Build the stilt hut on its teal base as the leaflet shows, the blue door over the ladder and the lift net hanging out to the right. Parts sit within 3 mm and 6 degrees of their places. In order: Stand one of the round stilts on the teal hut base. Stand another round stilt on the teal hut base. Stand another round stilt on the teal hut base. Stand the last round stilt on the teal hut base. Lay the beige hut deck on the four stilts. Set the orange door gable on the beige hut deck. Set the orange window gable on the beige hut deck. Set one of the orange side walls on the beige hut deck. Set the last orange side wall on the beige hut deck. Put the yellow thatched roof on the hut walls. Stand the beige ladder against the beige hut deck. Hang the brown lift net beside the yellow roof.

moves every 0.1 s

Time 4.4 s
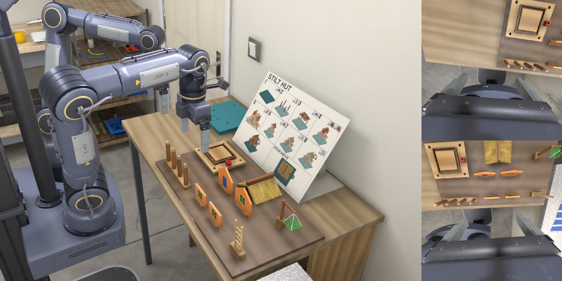C533 R490647477500600500548500412110e429587428 L456655545500600500548500413110e381586565

R499499500 L499499500
R499496500 L499497500
R499490500e500491500 L499490500e500491500
R498482500e500482500 L498481499e500482500
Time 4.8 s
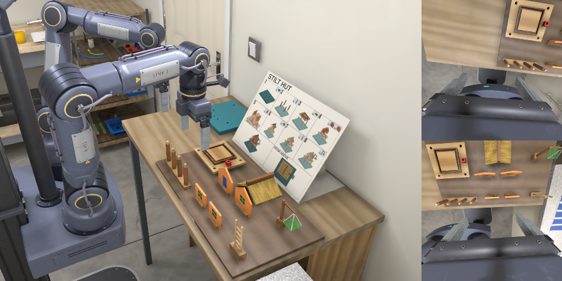C533 R490644477500600500548500412110e429585428 L457652545500600500548500413110e381585565

R498476500e500477500 L498476499e500477500
R498477500e500478500 L499477500e500478500
R499482499e500479500 L499482500e501479500
R499489500e500486500 L499490500e501486500
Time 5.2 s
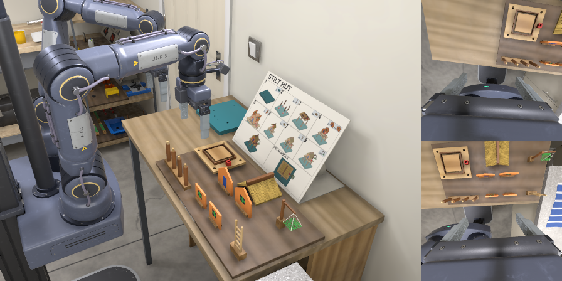C533 R490635477500600500548500412110e429576428 L456643545500600500548500413110e381575565

hold
hold
hold
hold
hold
